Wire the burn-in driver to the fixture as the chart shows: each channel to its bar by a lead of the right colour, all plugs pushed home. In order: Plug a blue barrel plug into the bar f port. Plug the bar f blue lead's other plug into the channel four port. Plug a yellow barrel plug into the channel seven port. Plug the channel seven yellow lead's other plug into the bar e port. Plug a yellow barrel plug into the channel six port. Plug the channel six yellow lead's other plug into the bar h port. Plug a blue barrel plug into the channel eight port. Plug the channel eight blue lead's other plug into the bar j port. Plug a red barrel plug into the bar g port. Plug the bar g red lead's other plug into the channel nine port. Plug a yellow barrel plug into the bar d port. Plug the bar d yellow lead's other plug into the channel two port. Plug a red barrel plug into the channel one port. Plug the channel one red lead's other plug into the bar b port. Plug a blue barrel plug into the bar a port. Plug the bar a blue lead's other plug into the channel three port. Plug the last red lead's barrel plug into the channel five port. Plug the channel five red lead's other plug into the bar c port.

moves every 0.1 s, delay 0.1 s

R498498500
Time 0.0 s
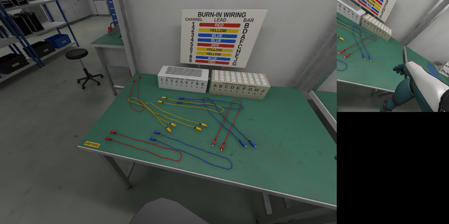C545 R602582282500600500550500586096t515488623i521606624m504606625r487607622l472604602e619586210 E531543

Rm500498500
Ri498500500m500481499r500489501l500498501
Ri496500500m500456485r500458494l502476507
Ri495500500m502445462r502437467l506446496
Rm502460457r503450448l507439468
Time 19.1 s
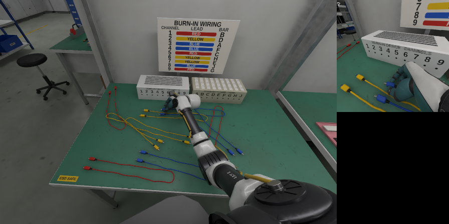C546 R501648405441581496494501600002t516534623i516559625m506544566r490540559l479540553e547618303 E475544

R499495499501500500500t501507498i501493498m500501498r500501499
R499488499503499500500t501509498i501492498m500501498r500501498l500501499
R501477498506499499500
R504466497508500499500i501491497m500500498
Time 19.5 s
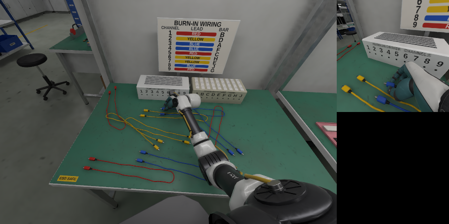C546 R501644405441581499494497600002t516535624i516559625m507545564r490541557l478542552e548618303 E475544

R514460495507504498500t501509497r499501499l500500499
R529459494504510496500i502490497
R542465494501517495500t501511497i502489497r500501499
R549475495499521494500t501513496i502487496
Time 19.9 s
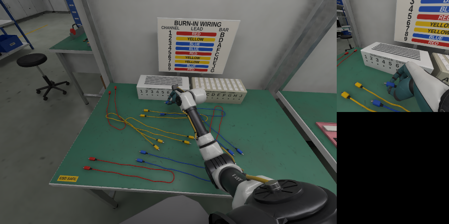C546 R511629404446583511505490599001t516535624i516558625m507545563r490542556l478542551e555619300 E475544

R552484496498523494500t501516495i502484494
R554489496497524494500t502518493i503482492
R554493496497525495500t503520492i504480491
R553495497498525496500t503523491i504478490
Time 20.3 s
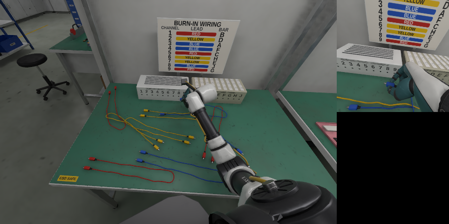C546 R532625403458587524536492593000t516536624i517558625m507545563r490543556l478542551e566618298 E475544

R553497497499526496500
R553497497499527496500t503522491
R551498496500527497500
R551500496501527497500
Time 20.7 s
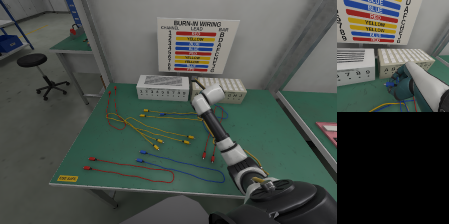C546 R553624403472589536566491575000t515536624i519558625m507545563r490543556l478542551e574616296 E475544

R550501496502527498500
R550502496504528498500
R548504496505529500500t505522491
R546506497506530501500
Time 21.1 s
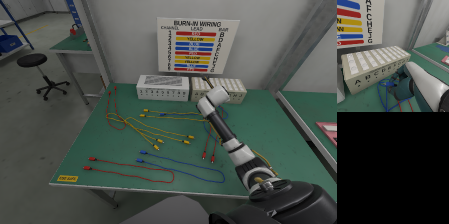C546 R574626402489587547588487545000t515536624i519558625m507545563r490543556l478542551e579614295 E475544

R542509501508530503500
R537514505508529505500
R528519508507525507500
R518520512505519508500
